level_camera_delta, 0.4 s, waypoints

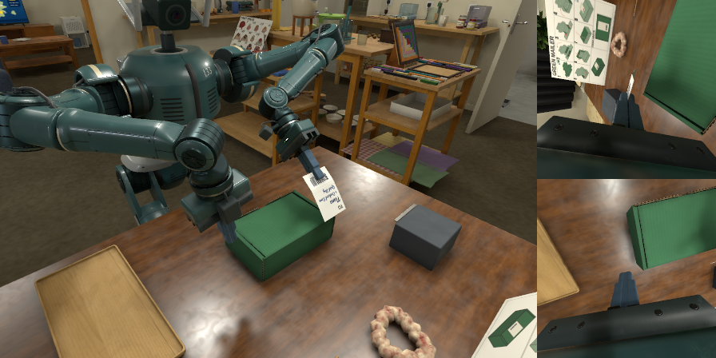R -65 415 445, 14 98 14, 76 -20 62, 0. L 122 389 622, 51 61 -61, -40 80 46, 0. Base. Camera 1314, 1 54 84, 100 -2 0

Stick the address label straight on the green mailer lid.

R500500500 L389504474503501503501 B500500500
